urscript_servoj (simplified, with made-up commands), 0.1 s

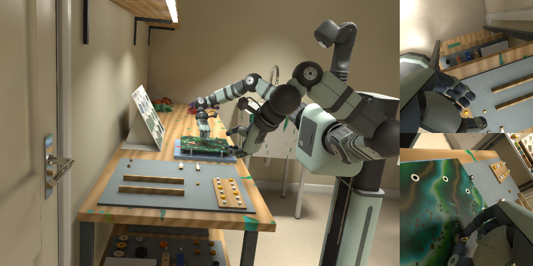R joints 127 41 -9 67 -38 -75 -101, 469 -403 51, 1 0 -100, -19 98 0, 7, tips 14 25 91, 15 50 92, 5 38 53, -8 36 47. L joints 145 72 68 93 84 -38 66, 473 335 268, 56 -79 -24, 14 -19 97, 25, tips 12 -21 105, 18 -58 106, 4 -58 106, -10 -58 102. Torso joints 622. Base. Camera 622 1201 500, -8 -97 -24, -99 5 9
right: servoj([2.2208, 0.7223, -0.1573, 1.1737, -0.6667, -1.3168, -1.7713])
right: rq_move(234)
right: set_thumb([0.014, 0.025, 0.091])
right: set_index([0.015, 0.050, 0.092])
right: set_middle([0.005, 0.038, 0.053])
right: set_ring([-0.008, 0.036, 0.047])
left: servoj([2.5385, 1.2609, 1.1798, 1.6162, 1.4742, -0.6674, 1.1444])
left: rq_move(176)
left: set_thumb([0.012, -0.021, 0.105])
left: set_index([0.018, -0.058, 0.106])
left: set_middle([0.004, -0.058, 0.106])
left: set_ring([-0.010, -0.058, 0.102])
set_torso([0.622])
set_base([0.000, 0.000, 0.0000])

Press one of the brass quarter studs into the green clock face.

right: servoj([2.2796, 0.7328, -0.2043, 1.2467, -0.6318, -1.2106, -1.7042])
right: rq_move(255)
right: set_thumb([0.015, 0.034, 0.087])
right: set_index([0.016, 0.043, 0.088])
left: servoj([2.5392, 1.2610, 1.1803, 1.6171, 1.4747, -0.6673, 1.1452])
left: set_thumb([0.012, -0.020, 0.105])
set_base([0.000, 0.000, -0.0002])
